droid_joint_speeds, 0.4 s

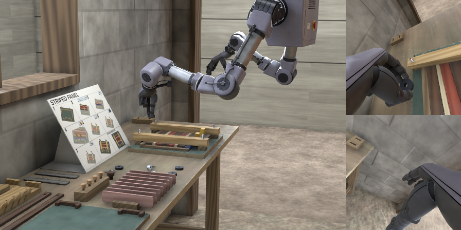R joints 6 20 122 17 -90 10, 480 -340 237, 0 0 -100, 100 0 0, 96, tips 15 -12 123, 26 105 124, 5 106 125, -16 106 122, -40 102 103. L joints 15 23 93 52 -84 -49, 516 322 132, 0 0 -100, -60 80 -1, 23, tips 14 -25 124, 22 -63 125, 5 -63 125, -12 -43 56, -28 -41 51. Torso joints 582. Base. Camera -630 2303 597, 46 -87 -20, -88 -47 1

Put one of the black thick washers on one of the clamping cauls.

[0.00, 0.00, 0.00, 0.00, 0.00, 0.00, 0.00, 0.000, 0.000, 0.000, 0.000, 0.000, 0.000, 0.000, 0.000, 0.000, 0.000, 0.000, 0.000, 0.000, 0.000, 0.000, 0.54, -0.54, -0.64, -0.27, -0.48, -0.88, 0.91, 0.000, 0.000, 0.000, 0.000, 0.000, 0.000, 0.000, 0.000, 0.000, 0.000, 0.000, 0.000, 0.000, 0.000, 0.000, 0.000, 0.000, 0.000, 0.000]
